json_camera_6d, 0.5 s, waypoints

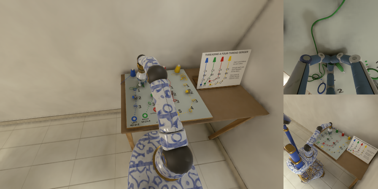R 0 -96 939, -1 62 79, 66 60 -46, 0, tips 0 -7 134, 6 3 133, -8 4 134. Base. Head -6 51. Camera 1456, 0 -62 -78
{"arm": {"position": [0.000, -0.096, 0.939], "rotation": [0.755, -0.511, 0.412, 0.656, 0.597, -0.463], "gripper": 0.000, "thumb": [0.000, -0.007, 0.134], "index": [0.006, 0.003, 0.133], "middle": [-0.008, 0.004, 0.134]}, "base": [0.000, 0.000, 0.000], "head": [-0.113, 0.897]}

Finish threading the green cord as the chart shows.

{"arm": {"position": [0.000, -0.096, 0.939], "rotation": [0.755, -0.511, 0.412, 0.656, 0.597, -0.463], "gripper": 0.017, "thumb": [0.000, -0.018, 0.132], "index": [0.015, 0.008, 0.132], "middle": [-0.015, 0.009, 0.132]}, "base": [0.000, 0.000, 0.000], "head": [-0.111, 0.897]}
